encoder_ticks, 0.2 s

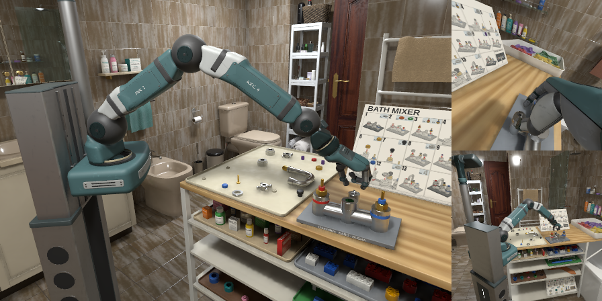R joints 15 48 79 10 34, 770 -164 985, 27 28 -92, 74 -67 1, 18, tips 15 24 124, 15 69 125, 6 44 74. Torso joints 671. Base. Camera 358 -923 1359, 6 95 -31, 100 -8 -4
2224,2594,2946,2161,2437,18,15,24,124,15,69,125,6,44,74,671,0,0,2048

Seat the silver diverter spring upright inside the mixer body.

2226,2592,2963,2136,2467,18,15,24,124,15,68,125,6,43,74,671,0,0,2048
